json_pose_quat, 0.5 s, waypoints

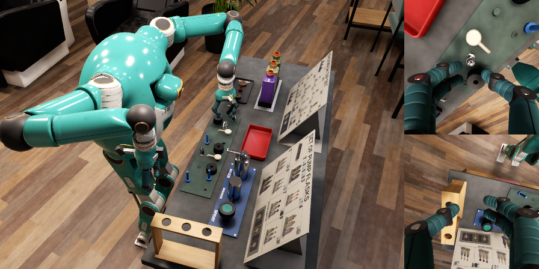R 269 -434 1092, 0 0 -100, -26 97 0, 36, tips 0 -27 145, 12 26 147, -12 26 147. L 338 159 891, 2 2 -100, -79 -62 -3, 27, tips 0 23 145, 12 -21 146, -12 -21 146. Base. Camera 605 -985 1866, -23 69 -69, 95 31 0
{"right": {"position": [0.269, -0.434, 1.092], "rotation": [0.001, 0.132, -0.991, 0.002], "gripper": 0.036, "thumb": [0.000, -0.027, 0.145], "index": [0.012, 0.026, 0.147], "middle": [-0.012, 0.026, 0.147]}, "left": {"position": [0.338, 0.159, 0.891], "rotation": [0.012, -0.899, 0.438, -0.005], "gripper": 0.027, "thumb": [0.000, 0.023, 0.145], "index": [0.012, -0.021, 0.146], "middle": [-0.012, -0.021, 0.146]}, "base": [0.000, 0.000, 0.000]}

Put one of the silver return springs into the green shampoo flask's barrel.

{"right": {"index": [0.012, 0.026, 0.146]}, "left": {"position": [0.340, 0.160, 0.844], "gripper": 0.028, "thumb": [0.000, 0.023, 0.146], "index": [0.012, -0.023, 0.146], "middle": [-0.012, -0.022, 0.146]}}
